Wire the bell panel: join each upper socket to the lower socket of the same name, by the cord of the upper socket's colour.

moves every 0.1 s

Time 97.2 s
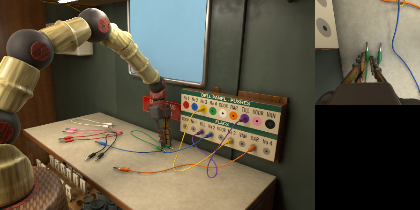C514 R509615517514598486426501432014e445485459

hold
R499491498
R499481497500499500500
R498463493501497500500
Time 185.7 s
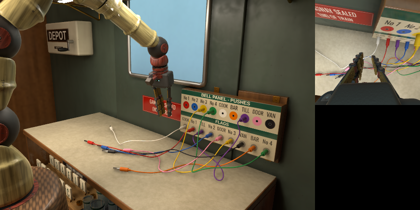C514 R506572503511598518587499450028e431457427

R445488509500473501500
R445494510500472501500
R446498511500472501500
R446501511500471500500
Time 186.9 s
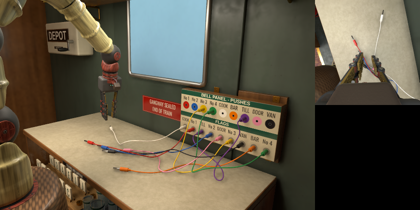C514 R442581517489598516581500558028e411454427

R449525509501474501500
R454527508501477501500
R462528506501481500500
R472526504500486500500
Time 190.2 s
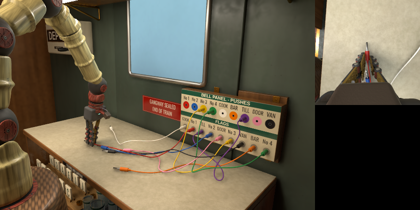C514 R422615520482598510555501584014e412468448

hold
hold
hold
hold
R500492499
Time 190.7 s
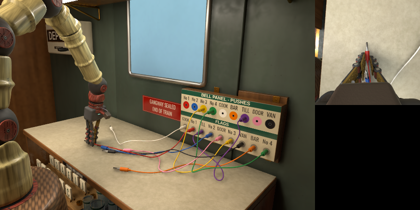C514 R422615520482598510555501584014e412468447

R501481498500501500500
R505463496500504500500
R511450493500508500500
R521442491500513500500
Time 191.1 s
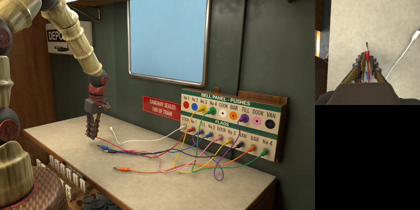C514 R425603520483598512559500581014e410461440

R530443487499518501500
R539448486499523501500
R544455485500526500500
R547462484500528499500
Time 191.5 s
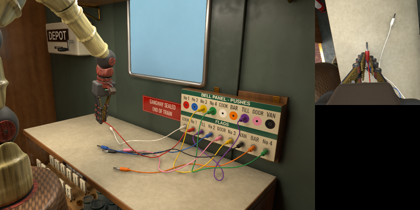C514 R439583515486598517580501560014e410454426

R549466483499529499500
R551470483499529500500
R552474484500529500500
R553478484500530499500
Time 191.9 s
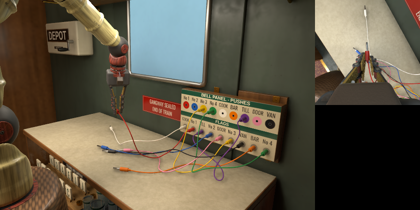C514 R459571509493598520597501525014e412451419

R554481483499530499500
R555483483499530499500
R556485484500530499500
R556487485500530499500
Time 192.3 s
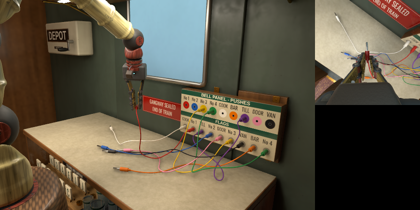C514 R480565503502598521599501484014e416450418

R557490486500530499500
R558492488500529499500
R557495491500528499500
R553499495500524499500
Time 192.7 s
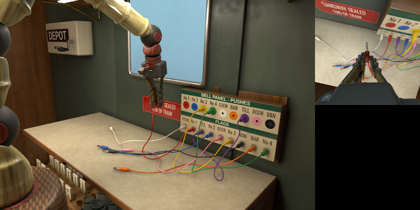C514 R503562499510598518585501447014e424453421

R546502499500519499500
R534504502500513499500
R523504504500508499500
R512503504
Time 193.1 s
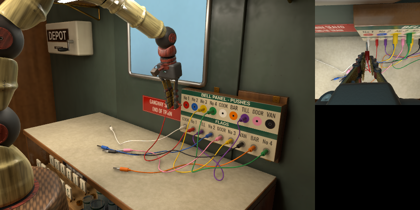C514 R518564500514598515573500431014e433457426

R506502502
R503500501
hold
hold
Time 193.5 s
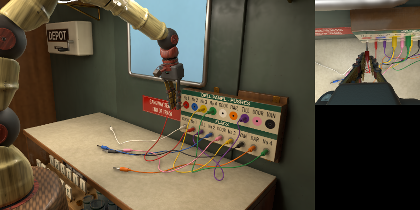C514 R520565501515598515572500431014e434458427

hold
R503497502499501501500
R506496505
R509497508499501501500
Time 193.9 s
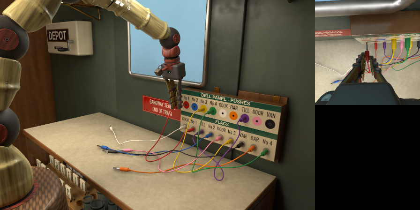C514 R522564503514598514572500430014e436459429

R507498506
R505498504
R503498502
hold
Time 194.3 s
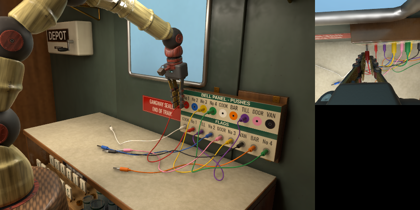C514 R524564505513598513571500430014e438460431

hold
hold
R501498500
R503499502
R505499504
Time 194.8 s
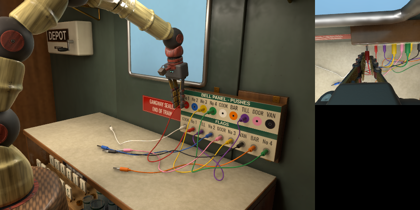C514 R524564506513598513571500430014e439461431

R507499506
R508499508
R509499508
R509499509
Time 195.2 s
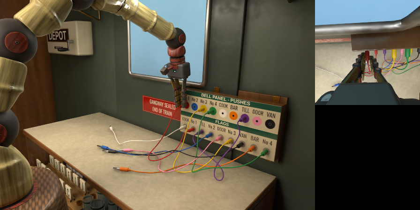C514 R527564508513598513571500430014e441463434

R509499508
R507499506
R508499507
hold
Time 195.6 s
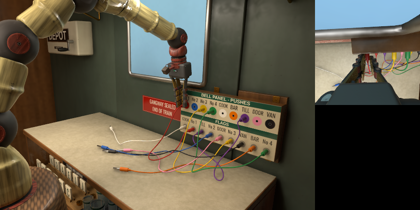C514 R528564509511599512571500430014e444465436

R507499506
R505500504
R502500501
R501500500
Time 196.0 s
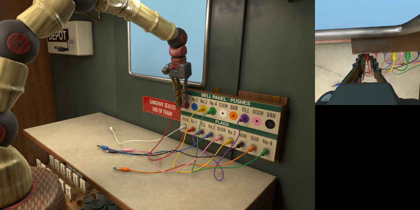C514 R527565509512599512571500430014e443465436

R500500498
hold
hold
R500500499501500499514
hold
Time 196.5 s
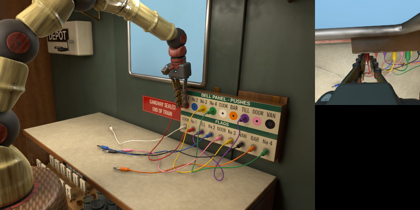C514 R527565509513598513571500430014e442464435

hold
hold
R499499498
hold
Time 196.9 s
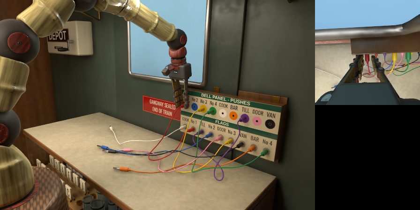C514 R528565509513598513571500430028e442463434

R498496497
R496492496
R495487495500501501500
R490481491500500501500
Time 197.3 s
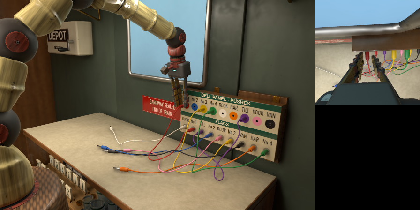C514 R527563508513598513571500430028e440462433

R486478486500498500500
R478478482501492499500
R472480482501485499500
R468488484500477500500
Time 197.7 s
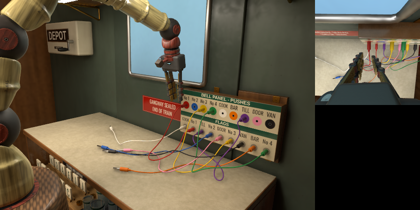C514 R519555502512598516578500437028e433456426

R468495488500471500500
R470503491500468500500
R472506493500468500500
R473508495500468500500
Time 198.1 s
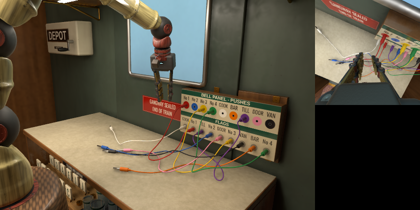C514 R507555499506598520597500474028e426453421

R473509496500468500500
R474511498500468501500
R475514498500468501500
R477516499500468500500
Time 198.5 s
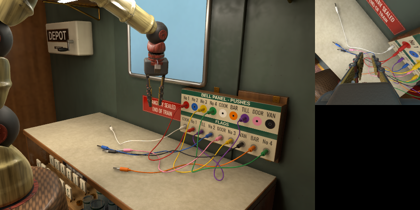C514 R496560498496598520598500518028e425453420

R477516500500468500500
R477517500500468500500
R477519500500468500500
R478521501500468500500
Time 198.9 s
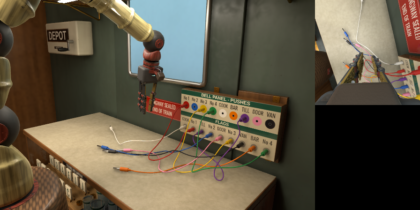C514 R487568498488598516581500559028e426454423

R478521503500468500500
R479523503500468500500
R479525503500468500500
R479528502500469500500
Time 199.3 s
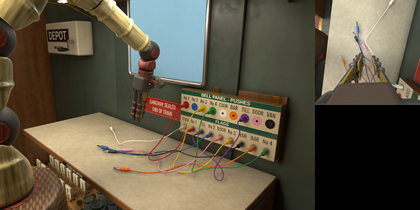C514 R479578500482598509547501588028e427457428

R480530503500470500500
R482533503501474500500
R486533503501478500500
R490528500500485500500
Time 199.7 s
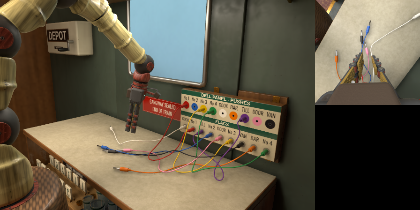C514 R472592502479598502511500599028e430462435

R494522500500491500500
R497513499
R498508498501499500500
R499503498
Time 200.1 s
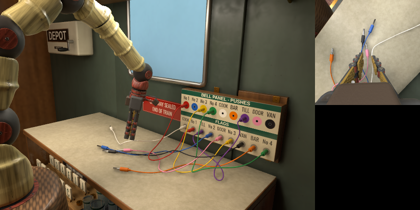C514 R470599502479598500503500600028e431465438

Re506500508
R500499499
hold
hold
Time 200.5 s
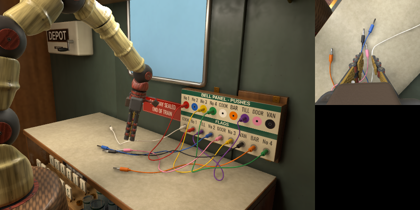C514 R470599502479598500503500600028e432465439

hold
R499496494500497500500
R498495491500494500500
R497500489500493500500
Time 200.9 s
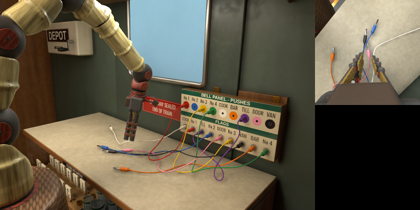C514 R470599500479598499498500600028e431464438

R497509491500494500500
R499519494
R500524498
R500522503
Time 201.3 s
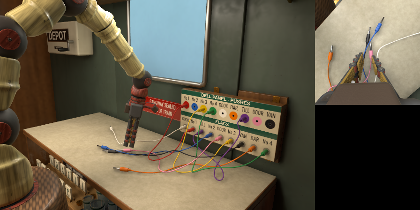C514 R470607498479598498494500600028e433467440

R499517507
R498511510
R498509510
R499509506
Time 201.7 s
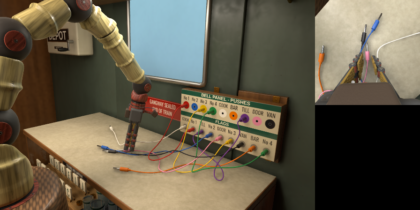C514 R469612503479598498494501600028e435471444

R500509502
R500507499
R500503499
R500502499501500499472
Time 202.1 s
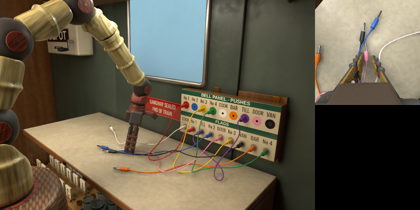C514 R469615503479598498494501600028e436472446

hold
hold
hold
hold
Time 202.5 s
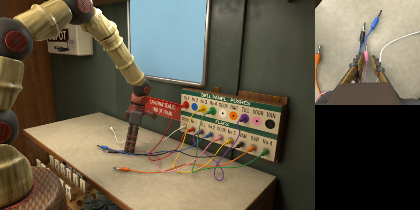C514 R469615503480598498494501600025e436472446

hold
hold
hold
hold
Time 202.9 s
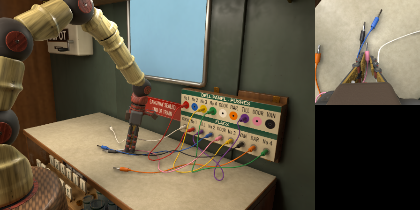C514 R470615503480598498494501600014e436472446

hold
hold
hold
R499491498500500500500
R500480497500501500500
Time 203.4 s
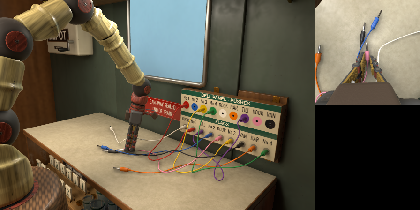C514 R469613503480598498494501600014e436472446

R503461494500504500500
R506449488500508500500
R513441482500514500500
R518441475500519501500
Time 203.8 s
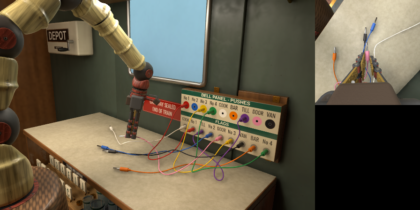C514 R473594498480598502509500600014e431463436

R525445471500523501500
R528451468499526501500
R531458467499528501500
R533462467499530500500
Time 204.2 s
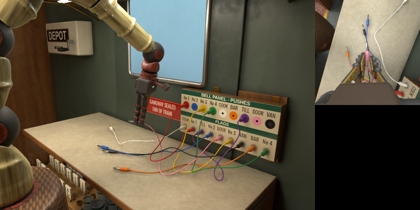C514 R485575486481598509543500590014e427455422

R535466466500530500500
R536470465500530500500
R538473465500530500500
R539475466499530500500
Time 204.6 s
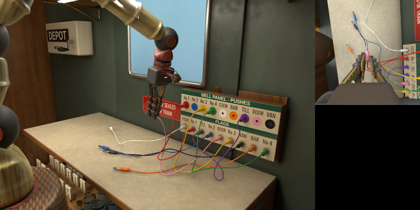C514 R499564473486598516577500564014e426452413

R541478467499530500500
R541480467499530500500
R542483467500530500500
R543484468500530499500
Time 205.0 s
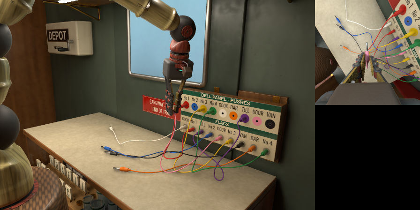C514 R516557460493598520596501527014e429451409

R545486469500530499500
R546488470499530499500
R547492471499530500500
R548494473500530499500
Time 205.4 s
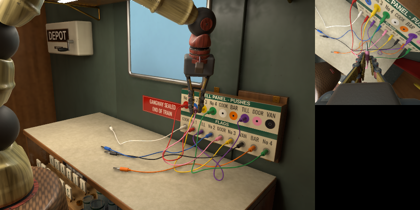C514 R535553449502598520599501486014e436453406

R550497475500530499500
R552500477500529499500
R554506482500528499500
R555510488500526499500
